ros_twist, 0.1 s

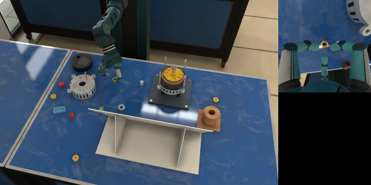R 399 50 33, 0 0 -100, -68 -73 0, 35, tips 0 -26 137, 22 13 136, -22 13 136. Base. Camera 1214 387 981, -61 -16 -78, -24 97 -1

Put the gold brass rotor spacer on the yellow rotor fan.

twist: {linear: {x: 0.000, y: 0.000, z: 0.000}, angular: {x: 0.00, y: 0.00, z: 0.00}}
gripper: {position: 0.035}
thumb: {thumb_x: 0.000, thumb_y: 0.000, thumb_z: 0.000}
index: {index_x: 0.000, index_y: 0.000, index_z: 0.000}
middle: {middle_x: 0.000, middle_y: 0.000, middle_z: 0.000}
cmd_vel: {linear: {x: 0.000, y: 0.000}, angular: {z: 0.00}}
